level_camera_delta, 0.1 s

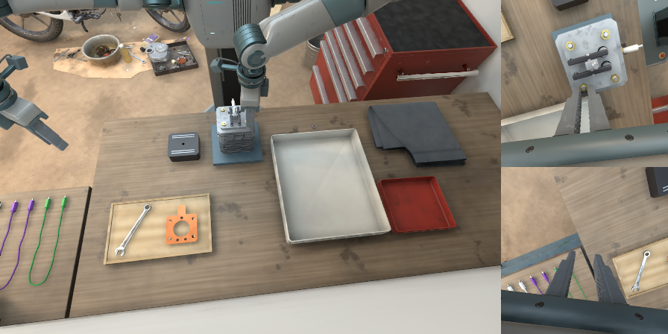R -513 586 356, 0 100 0, 91 0 -41, 33. L 12 628 468, 0 100 0, 3 0 100, 12. Base. Camera 813, 2 90 44, 100 -2 0

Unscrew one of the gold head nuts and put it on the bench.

R500501499500500500500 L498500505499425500488 B500500500
